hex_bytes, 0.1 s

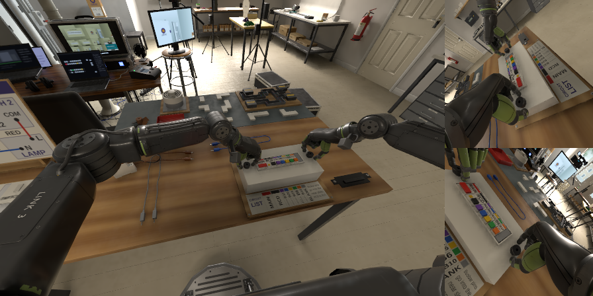R 345 469 414, 0 100 -1, -58 1 82, 20, tips 15 23 124, 15 72 125, 6 44 74, -10 40 64, -22 40 58. L 91 471 360, 0 100 1, -96 0 -27, 20, tips 16 -23 125, 15 -71 125, 6 -44 74, -10 -40 65, -22 -39 59. Camera 566, 0 73 69, 100 0 0

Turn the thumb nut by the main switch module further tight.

8008008007F3801626CCB8008008008008008008008008008008008008008008008008008007FC7FD6ABCB7800800800800800800800800800800800800800800800
